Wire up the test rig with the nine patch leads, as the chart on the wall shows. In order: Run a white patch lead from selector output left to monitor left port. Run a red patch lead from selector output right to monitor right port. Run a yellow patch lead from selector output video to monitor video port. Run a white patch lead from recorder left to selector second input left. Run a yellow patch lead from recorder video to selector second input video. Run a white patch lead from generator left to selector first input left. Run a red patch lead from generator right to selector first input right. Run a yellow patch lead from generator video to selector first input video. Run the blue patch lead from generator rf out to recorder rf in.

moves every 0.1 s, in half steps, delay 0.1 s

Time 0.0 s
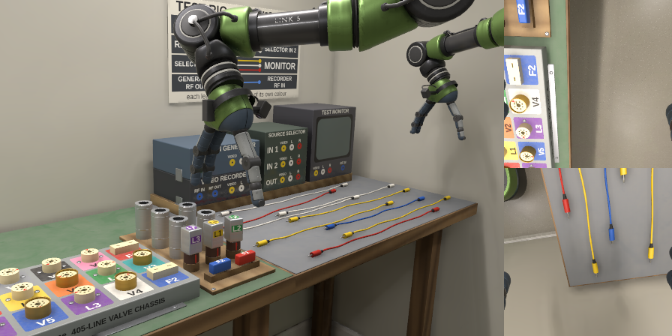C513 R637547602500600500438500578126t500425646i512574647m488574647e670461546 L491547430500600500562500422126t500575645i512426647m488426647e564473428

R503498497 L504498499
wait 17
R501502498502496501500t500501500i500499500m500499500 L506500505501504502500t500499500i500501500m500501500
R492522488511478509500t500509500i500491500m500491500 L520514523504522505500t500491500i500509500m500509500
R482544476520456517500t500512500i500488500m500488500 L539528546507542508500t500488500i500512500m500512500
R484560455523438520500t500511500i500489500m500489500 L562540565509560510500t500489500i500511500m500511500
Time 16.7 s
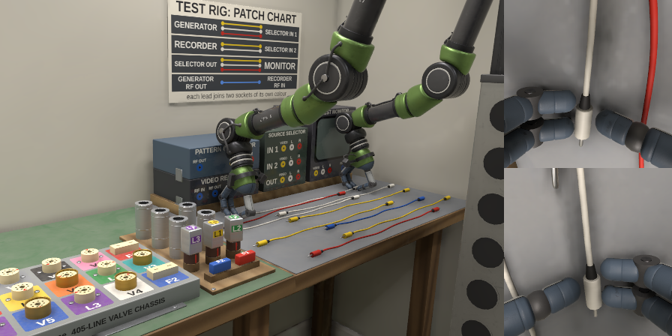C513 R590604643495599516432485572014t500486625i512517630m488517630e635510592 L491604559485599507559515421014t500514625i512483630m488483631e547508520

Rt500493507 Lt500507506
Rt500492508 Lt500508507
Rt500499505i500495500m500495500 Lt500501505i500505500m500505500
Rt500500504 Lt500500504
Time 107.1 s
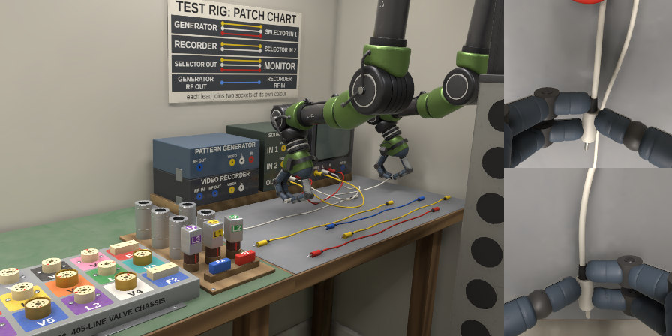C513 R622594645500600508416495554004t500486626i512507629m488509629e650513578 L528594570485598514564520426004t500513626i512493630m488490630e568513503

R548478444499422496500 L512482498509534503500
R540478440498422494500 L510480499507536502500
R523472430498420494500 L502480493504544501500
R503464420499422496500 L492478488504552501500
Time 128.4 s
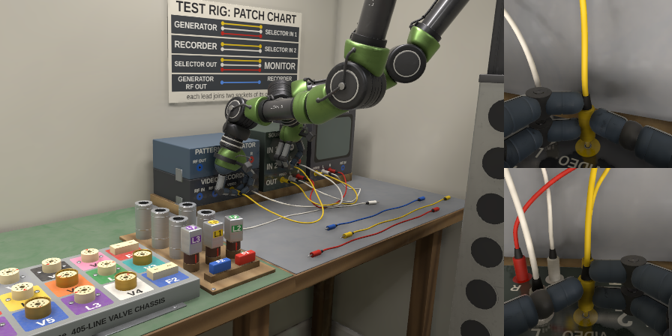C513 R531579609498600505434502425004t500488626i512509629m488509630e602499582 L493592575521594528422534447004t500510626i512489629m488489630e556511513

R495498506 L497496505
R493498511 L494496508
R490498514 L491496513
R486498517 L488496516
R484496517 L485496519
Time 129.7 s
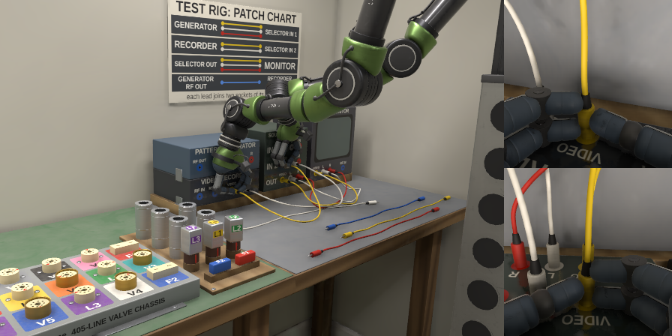C513 R528579611497600506434503425004t500488626i512510629m488509630e599496583 L491591578520594529422533447004t500510626i512488629m488489630e554510515

R506500494 L504498499
L504498499
R505500496
hold
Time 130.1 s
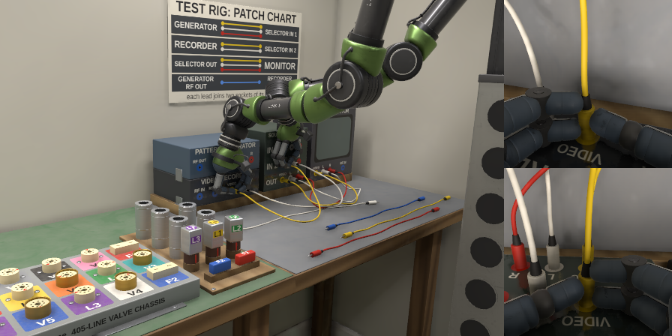C513 R528579611497600506434502425004t500488626i512509629m488509630e600497583 L491591577520594529422533447004t500510626i512488629m488489630e555511514

hold
Rt500508496i500491496 Lt500492496
Rt500505498i500495497m500495496 Lt500495498i500505498m500506497
Rt500499502i500502500m500502499 Lt500503501i500499500m500499499
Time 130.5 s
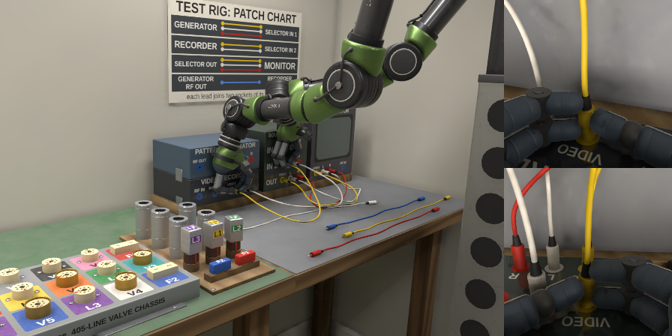C513 R528579611497600506434502425004t500488626i512509630m488509630e600497582 L491591577520594529422533447004t500510626i512488629m488489630e555511514

Rt500494503i500507501m500508500 Lt500508503i500495501m500494500
Rt500493504i500508501m500508501 Lt500508503i500494501m500494500
Rt500493503i500507501m500507501 Lt500508503i500495501m500495500
Rt500497501i500503500m500503500 Lt500503501
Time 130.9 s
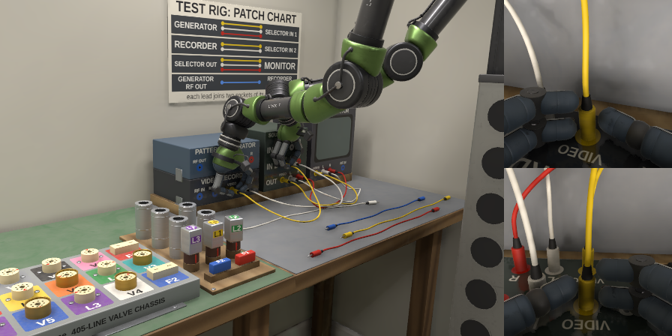C513 R529579611497600505434502425017t500482630i512517631m488516631e600497582 L491591577521594528422533447018t500518629i512483630m488483630e555511514

Rm500501500 Li500499500m500499500
R504496499501500502500 L504496499t500499500
R509482495502500508500 L503482491
R515466489505502517500 L504468480
R531460484505512524500 L511458467500492500500
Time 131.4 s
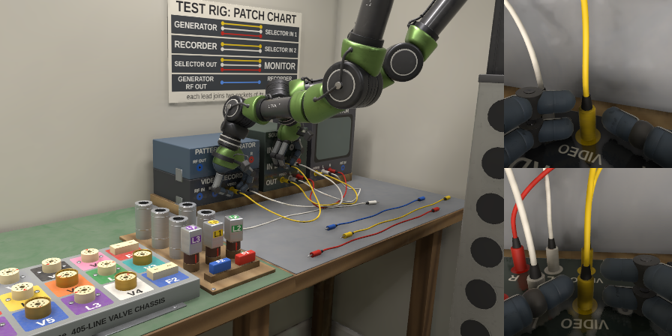C513 R529577610495600506434502425019t500481630i512517630m488517630e604500581 L491590577521594528422533447019t500519629i512482630m488482630e556511513

R545460482502526527500t500501500 L519458459502480501500
R563468481499542532500 L528462448505466503500
R576474481495556539500 L532466442505456503500
R585480482492564542500 L536470439506448505500
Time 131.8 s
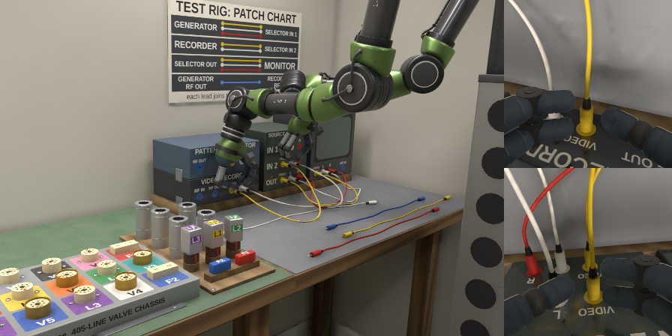C513 R534572608483598509426493433019t500482629i512517630m488518630e616506580 L493584571518593531427533440019t500518629i512482630m488482630e561512508

R587482484489568545500 L538470438506446505500
R587484484484570543500 L539472438507444504500
R588486481481570539500 L538470438507444504500
R588490481476572532500 L534470441507442504500
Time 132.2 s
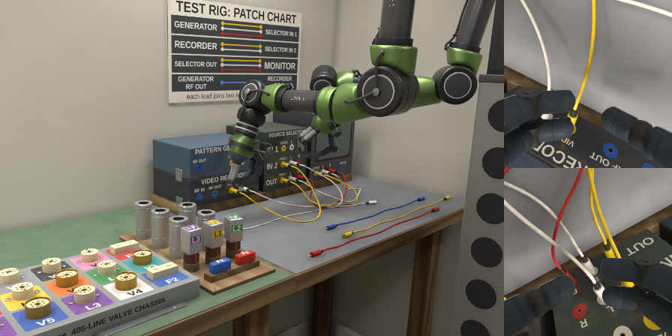C513 R549568605461591515411466471018t500482629i512517630m488518630e643513576 L499579560503592539450535421019t500518629i512482630m488482630e575513497

R586496482472572525500 L531468444507440504500
R585502482468574518500 L525466451507438504500
R581506484466574512500 L518464457507438504500
R579510484466574506500 L512462463507438504500
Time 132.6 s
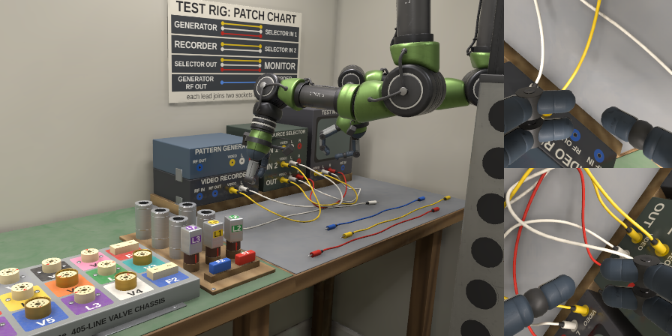C513 R563568602455587519414452515018t500482629i512517630m488517630e659513573 L504573551487590541480538410019t500518629i512482630m488482630e583511490

R577514485467574502500 L506462467507440504500
R575518485468574497500 L504460472507440504500
R572520484469574493500 L503460474507440504500
R572522484470576490500 L501460477507440504500
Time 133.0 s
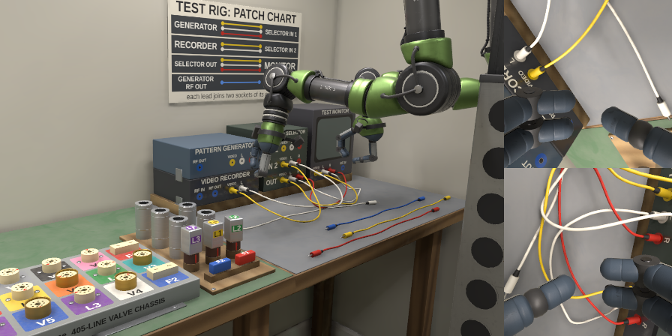C513 R576570599462590520430458558018t500482629i512517630m488518630e667512569 L504567545470588537511542410019t500518629i512482630m488482630e587510487

R571520485473576485500 L501462475507440504500
R571520485476578482500 L501462475507440504500
R565518486480572481500 L501464477506444505500
R547514490485552486500 L500474485505460503500
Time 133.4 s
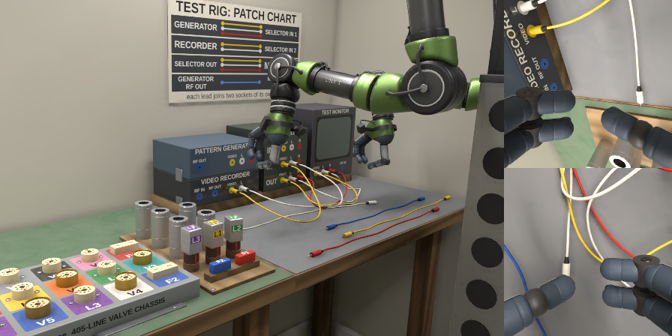C513 R588574597479596519460474588018t500482629i512517630m488517630e672510565 L504560541457585528539546421019t500518629i512482630m488482630e589510486

L500486492
R510504497497510497500
hold
hold
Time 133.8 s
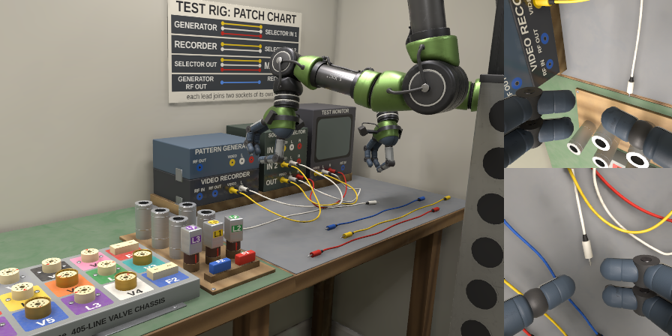C513 R593575596486598517475480595018t500482629i512517630m488518630e673510564 L504558540452585524549548427019t500518629i512482630m488482630e589510486

hold
B496502504
B485507515
B473512527
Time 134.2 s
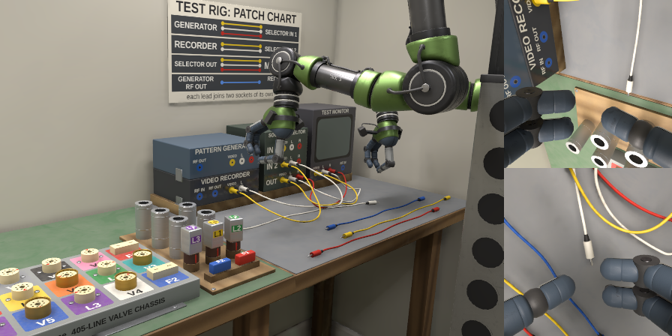C513 R592576594486598516474481594018t500482629i512517630m488518630e673510563 L504558536452585522550547428019t500518629i512482630m488482630e590510483

B469515532
B475512525
B488506512
hold
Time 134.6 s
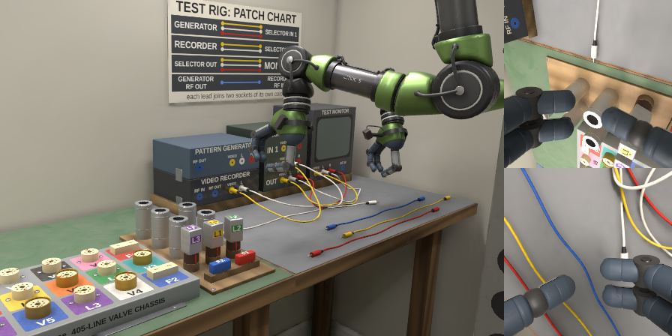C513 R592575577485597517467479592018t500482629i512517630m488518630e673510555 L508557513450584520555549432019t500518629i512482630m488482630e597510470

hold
hold
hold
hold
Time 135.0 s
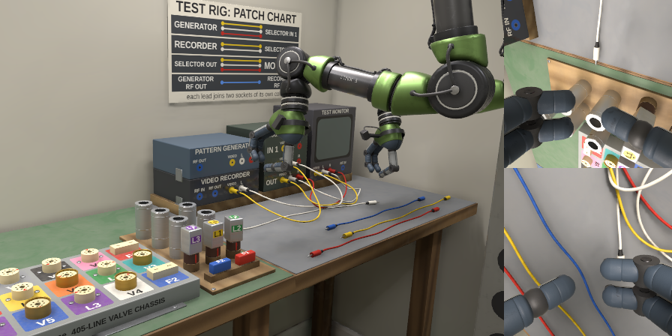C513 R590576582485598515467481592018t500482629i512517630m488518630e673510556 L506558518451585519555547431019t500518629i512482630m488482630e596510471

R505494488
hold
hold
hold
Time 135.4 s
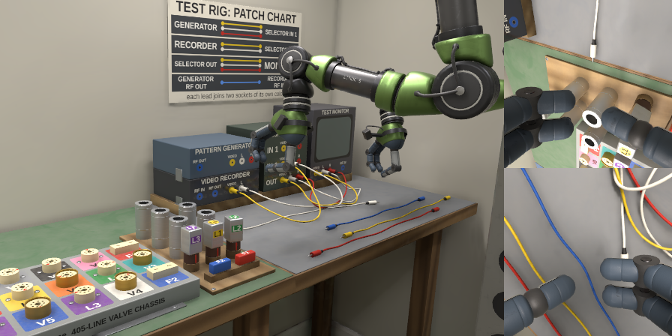C513 R591575580485598516467480592018t500482629i512517630m488518630e673510556 L507558516450585520555548432019t500518629i512482630m488482630e596510470

hold
hold
hold
R503516518499500498500 L481534508498500494500
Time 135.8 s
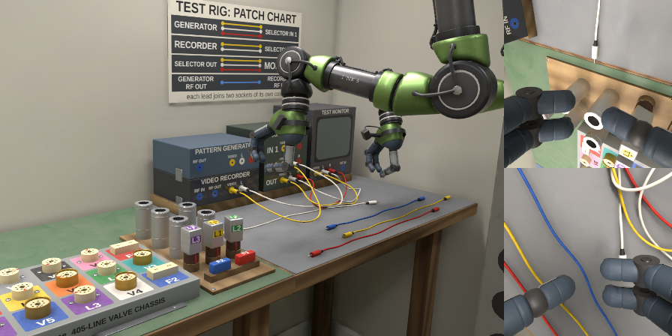C513 R591575580485598516467480592018t500482629i512517630m488518630e673510556 L507558517451585519555548432019t500518629i512482630m488482630e596510470

R504534541498500494500 L458570521494500487500
R504550560497500490500 L440598531489500478500
R502554566497500490500 L433608535485500473500
R504554566497500490500 L433608535484500469500
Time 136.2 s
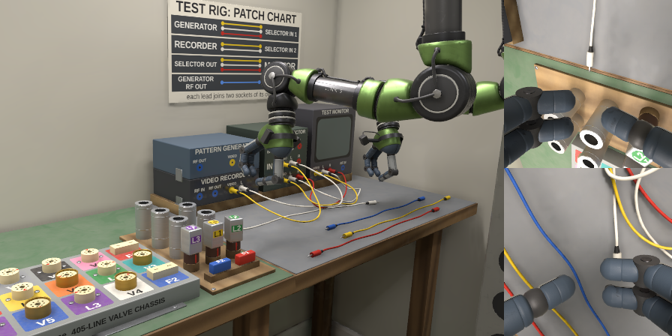C513 R591582588489598514466483593018t500482629i512517630m488518630e667511556 L499572521459590515559539430019t500518629i512482630m488482630e584513479

R505552565499500490500 L435606535484500467500
R506548559500500492500 L440598531486500467500
R506542553500500492500 L449586526486500469500
R504530534 L467556516489500476500
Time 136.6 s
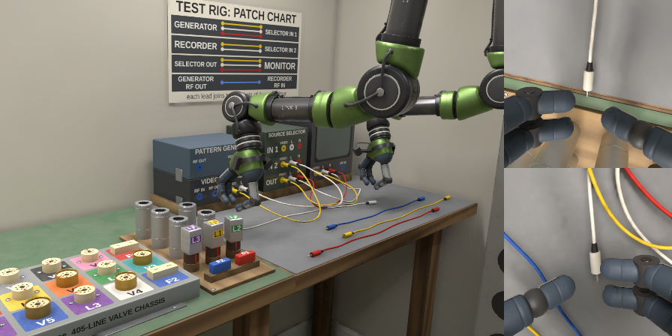C513 R592591598494599513465486593018t500482629i512517630m488518630e658513560 L488589526477597507565521427019t500518629i512482630m488482630e562512492

L483528507
hold
hold
L504498499
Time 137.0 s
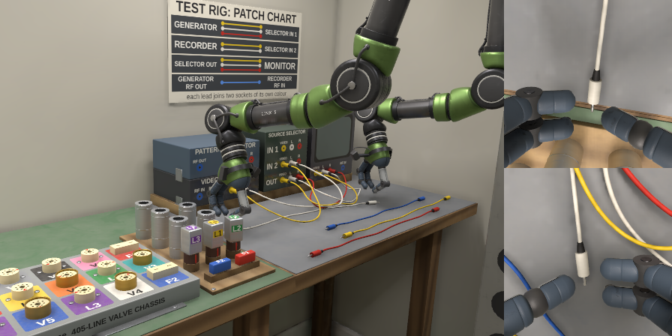C513 R592593601495599513465486593018t500482629i512517630m488518630e656513561 L486593527483598504566514426019t500518629i512482630m488482630e556510496

hold
R500514500496500495500 L502514501498498494500
R496538501489502485500 L501538504493498485500
R496554501488502481500 L501554504492498481500
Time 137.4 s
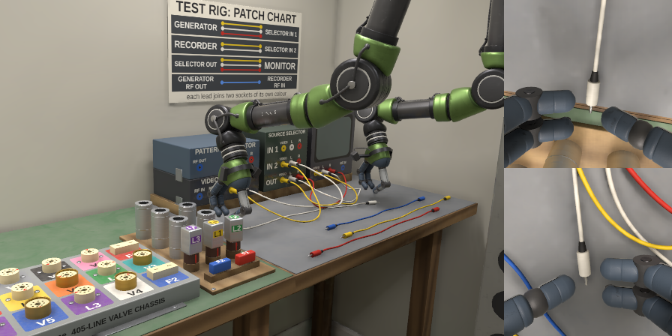C513 R592595601498599511465489593018t500482629i512517630m488518630e654513562 L487595527485599503567512427019t500518629i512482630m488482630e553509497

R496556501 L501554502
R500548500 L502546499
R503540497 L503540497
R505530496 L503528497500500500500
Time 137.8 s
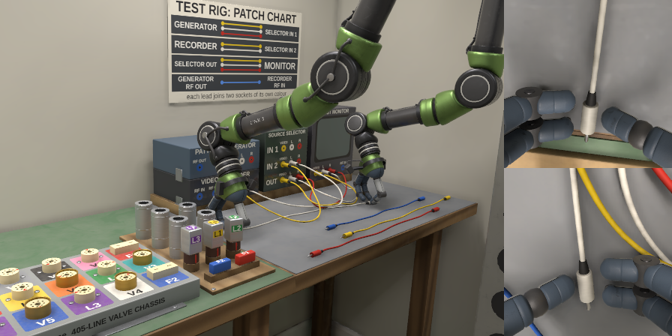C513 R592604601505600507465495594018t500482629i512517630m488518630e648513567 L487604528491600500568506427018t500518629i512482630m488482630e545506502

hold
L501516502
Rt500496504 Lt500503504i500501501
Ri500499501 L501514502t500504503i500500501
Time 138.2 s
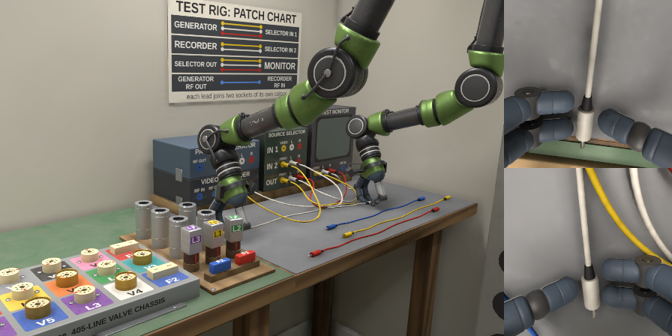C513 R592604600504600507465495594016t500485626i512518630m488518630e647513567 L487604527492600500568505427017t500516626i512482630m488482630e544505503

Rt500495505 Lt500500502i500501500m500502500
Rt500499504i500497501m500496500 Lt500497500i500503499m500504498
Rt500501503i500496501m500495500 Lt500492498i500507498m500507497
Lt500490496i500509497m500508496
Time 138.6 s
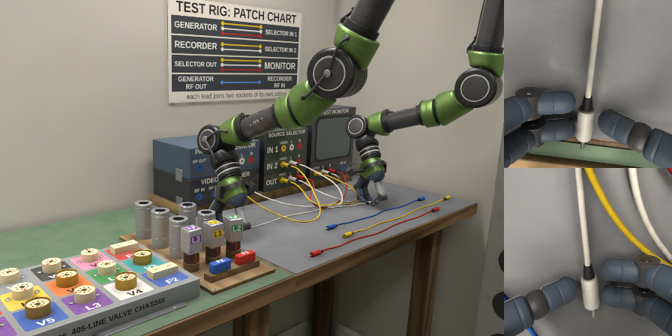C513 R592604600504600507465495594014t500485627i512517630m488515630e647513567 L487605527492600500568506427012t500514625i512484628m488486629e544505503

Rt500502503i500495501m500495500 Lm500507497
Rm500495500 Lt500494498i500507498m500507497
Ri500495500m500495500 Li500506499m500507498
Rt500497502i500495500m500501500
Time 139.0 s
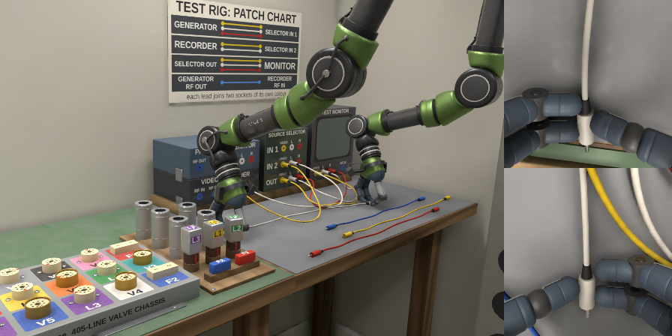C513 R592604600504600507465495594009t500486627i512513630m488510631e647513567 L486605527491600500568506427005t500510624i512487627m488488628e543505503

Ri500495500 Lt500494498i500506499
Ri500496501 Li500507499m500507497
Rt500497503i500496501
Rt500497503i500496501
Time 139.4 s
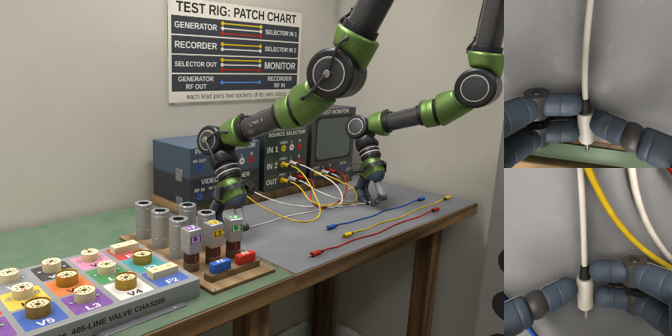C513 R592604601504600507465495594010t500484627i512509630m488512631e647513567 L486605528491600500568506427005t500510624i512488627m488488628e544505503

Rt500497503i500496501
Rt500497503i500496501
Rt500499502i500499500m500498499
Rt500504499i500496498m500494497
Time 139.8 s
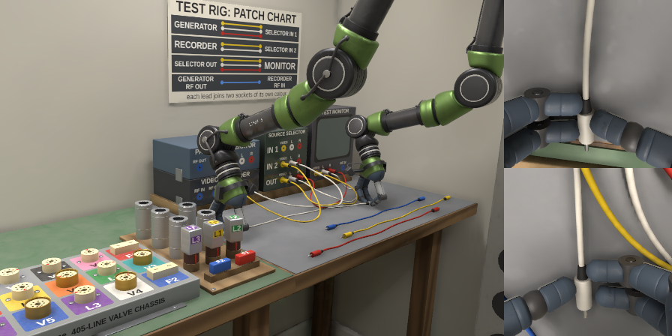C513 R592604601504600507465495594010t500483627i512507630m488512631e647513567 L486605528491600500568506427005t500510624i512488627m488488629e544505503

Rt500509496i500493496m500491495
Rt500510495i500492495m500491495
Rt500509497i500492497
R502508499 L504506499
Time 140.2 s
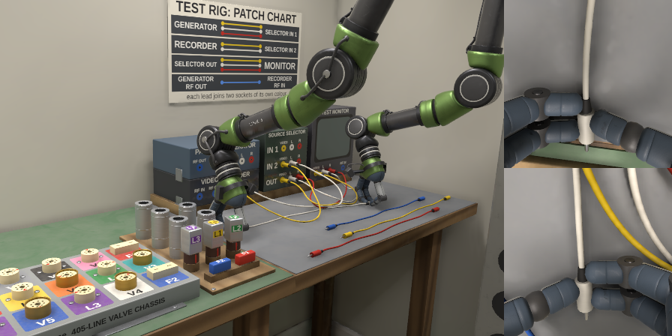C513 R592605601504600507465495594005t500486624i512506628m488508629e647513567 L486605528491600500568506427005t500510624i512488627m488488629e544505503

R501496498 L506496498
R501484496 L508482498
R499476496 L510474499
R497470497t500509496i500491495m500492496 L508468500t500492497i500507497m500508497
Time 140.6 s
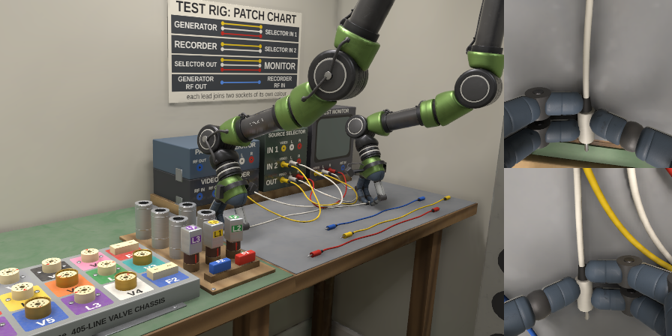C513 R591603600504600507465495594004t500486626i512506630m488508629e648513567 L487603528492600500568506427005t500510625i512488629m488488629e546506501

R494460495501500504500 L514460498
R493454496504500505500 L516452497
R493462498504500505500 L516460497t500492496i500508496m500510495
R496478501
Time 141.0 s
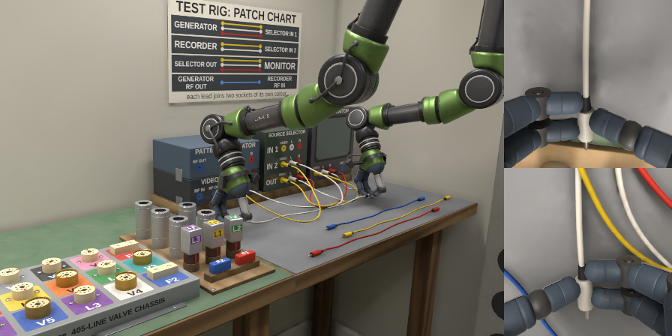C513 R590596600502600509465493594004t500486626i512506630m488508629e651513565 L489596527491600500568506427004t500510626i512488629m488488630e551508499

L504492499
hold
hold
hold
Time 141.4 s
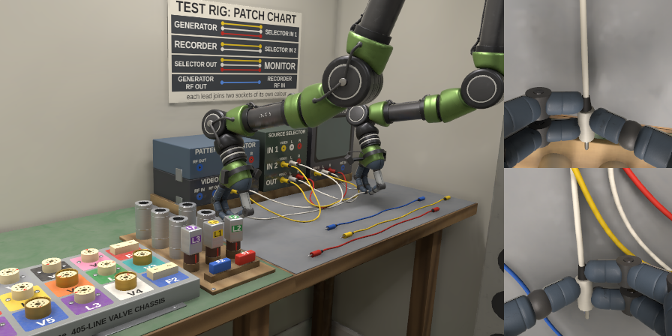C513 R590595600502600509465492594004t500486626i512506630m488508629e651513565 L489595527491600500568506427004t500510626i512488629m488488630e552509498

R496488474505478509500 L501490498504520501500
R491478450512454517500 L501478498508538500500
R488468433515434523500 L504468499510556499500
R485460429516428524500 L509462503510562499500
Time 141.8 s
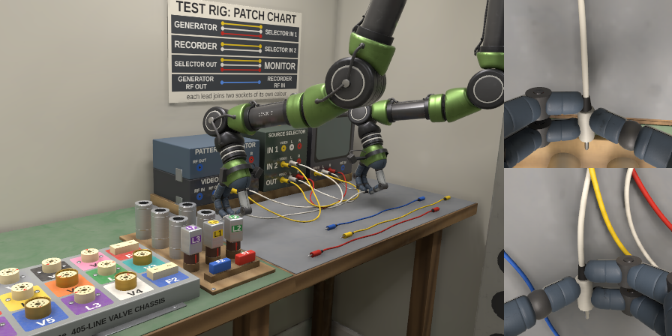C513 R588593594492599513448485584004t500486626i512506630m488508629e657513561 L489593527492600505555508417004t500510626i512488629m488488630e555510496

R483452438517426522500 L517456516513564500500
R480442450519424521500 L527450527513564500500
R478434461521424521500 L536442541513566500500
R476426470523426520500 L544436549513566500500
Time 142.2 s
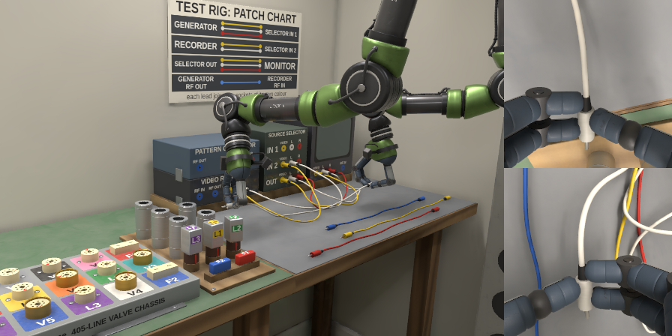C513 R584584585474595516421469553004t500486626i512506630m488508629e667512560 L493585531496599514520515403004t500510626i512488629m488488630e562511493

R475422474527426519500 L551432556512566498500
R474420477531428518500 L553430557512566498500
R471420480531428513500 L552430561512566498500
R465422488534428508500 L551434564515566500500
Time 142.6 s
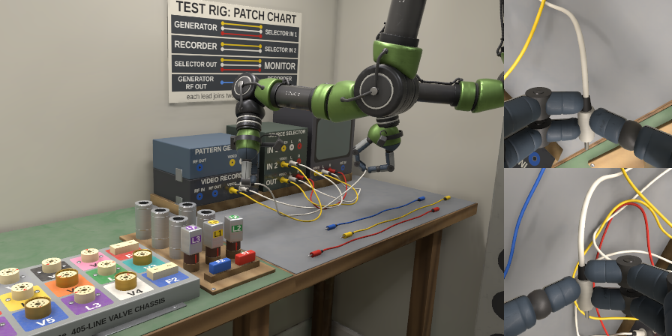C513 R579570581457589516411455510004t500486626i512506630m488508629e673510561 L501573541503598521483521404004t500510626i512488629m488488630e568512490

R453432502536428501500 L547444571515568500500
R437444521537430497500 L542456575514566498500
R417468549535434483500 L530476579512564498500
R400490575530438470500 L517494583512560498500
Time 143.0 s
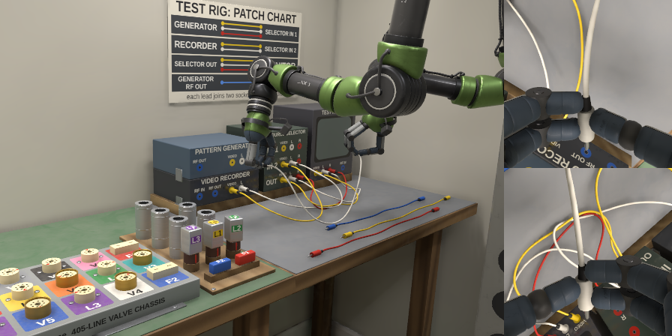C513 R570561584452586515416459465004t500486626i512506630m488508629e667512563 L509565554513596525449528419004t500510626i512488629m488488630e569512491

R385508596525442459500 L506512586512556498500
R381516603519448452500 L497520587510550499500
R395518595508458451500 L491522574508538500500
R417516578498470453500 L487520560506526500500
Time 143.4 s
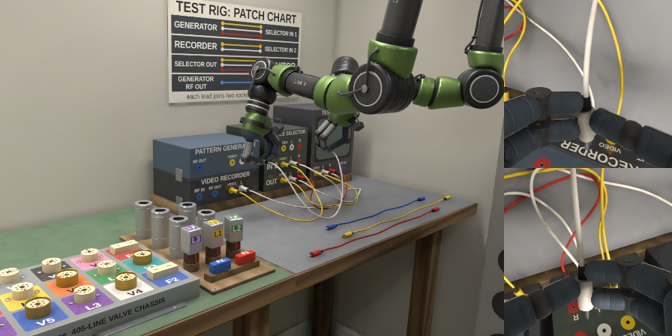C513 R551563600470595513424485436004t500486626i512506630m488508629e639512567 L509568568521594525428533439004t500510626i512488629m488488630e565511498

R436518564489482449500 L476518551504514501500
R449516553483492451500 L469516547
R466510538487498464500 L475512533
L485506519
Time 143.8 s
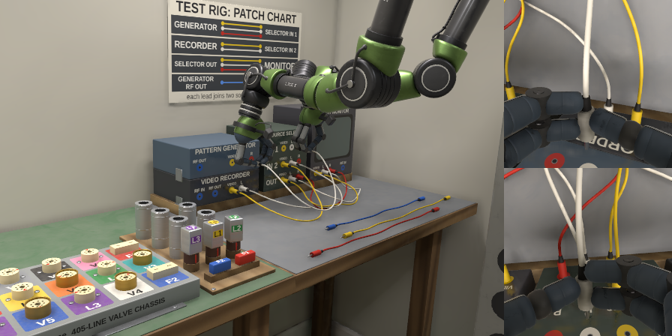C513 R542566609494600505427499431004t500486626i512506630m488508629e620507572 L505571575523594525424534445004t500510626i512488629m488488630e561510503

R495500506498500492500
L502498499
hold
hold
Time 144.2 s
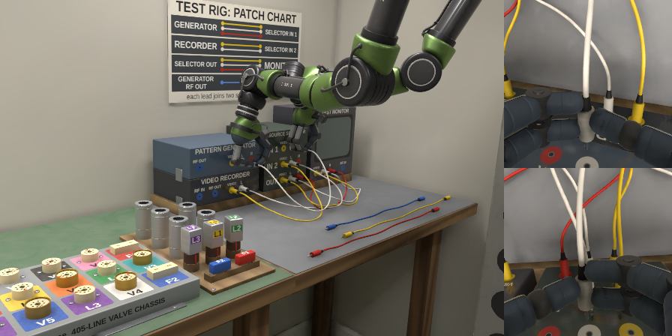C513 R541566610500600503427502431004t500486626i512506630m488508629e612504575 L503571577523594526424534445004t500510626i512488629m488488630e559509505

R502500499
hold
hold
hold
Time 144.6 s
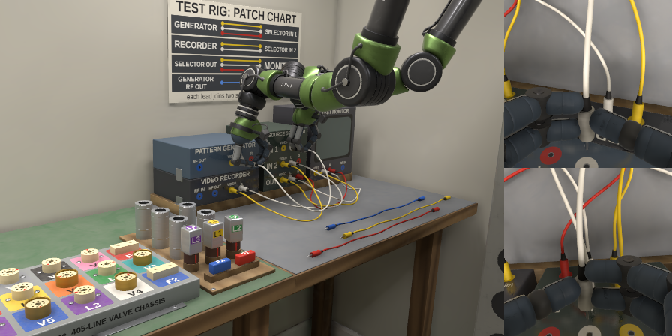C513 R541566611500600503427502431004t500486626i512506630m488508629e612504575 L503572577523594526424534444004t500510626i512488629m488488630e559509505

L501498498
hold
hold
hold
R494498506 L496498507
